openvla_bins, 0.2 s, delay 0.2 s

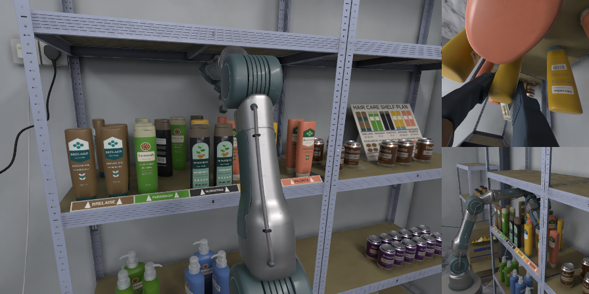R 129 -100 936, 63 66 41, -37 -21 90, 39. Base. Camera 1333, 1 -98 -22

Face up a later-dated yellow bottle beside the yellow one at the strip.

128 133 128 127 129 128 1 128 128 128
